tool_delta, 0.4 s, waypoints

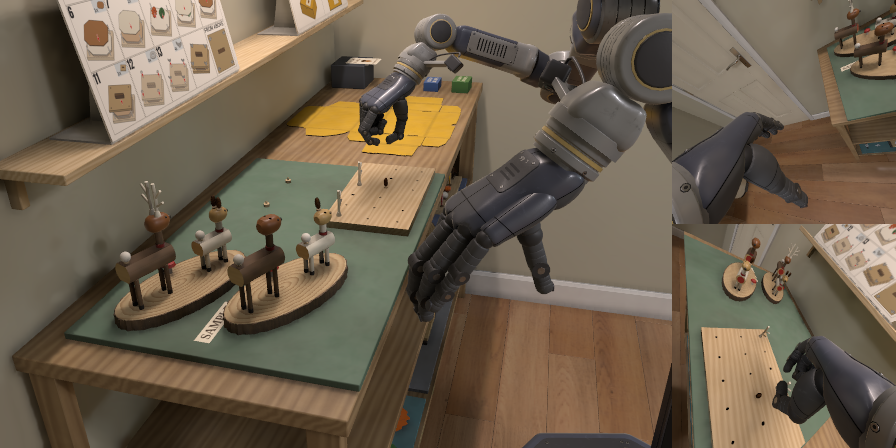R 74 448 1208, -7 100 -5, -87 -9 -48, 6, tips 18 32 107, 18 62 108, 7 43 74, -10 40 66, -22 39 59. L 124 332 513, 0 100 0, 99 0 12, 96, tips 15 12 123, 21 -106 124, 4 -106 125, -13 -107 122, -28 -104 102. Base. Camera 565, -2 45 89, 100 3 0

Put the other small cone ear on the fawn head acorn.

R493484586500500501501t500500500i500500500m500500500r500500500l500499499 L500500500 B500500500
